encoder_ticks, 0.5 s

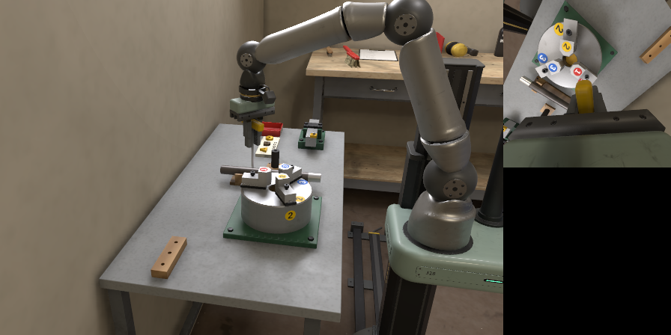R joints 89 17 -11 95 4 68 35, -25 -489 235, 0 0 -100, 70 -71 0, 17. Torso joints 418. Base. Camera 1021 -273 677, -88 -18 -44, -20 98 0
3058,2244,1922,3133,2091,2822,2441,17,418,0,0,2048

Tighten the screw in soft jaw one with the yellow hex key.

3130,2241,2014,3134,2057,2820,1723,0,418,0,0,2048
